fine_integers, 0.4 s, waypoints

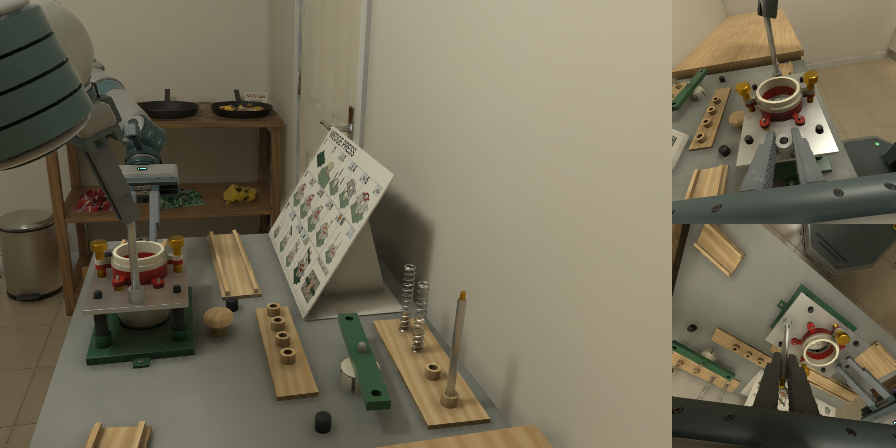R 457 -101 1042, 31 16 -94, -46 89 0, 11. L 461 94 916, -1 -83 -56, -100 1 -1, 24. Base. Camera 536 -932 1326, 25 90 -35, 97 -25 4
45686,-10086,104245,-6561,27180,1187,1124,46125,9441,91598,16163,-16424,8685,2378,0,0,0

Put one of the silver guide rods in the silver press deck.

45590,-10094,103680,-6557,27181,1195,0,46060,9443,91345,16175,-16475,8678,1388,-6,-4,-2
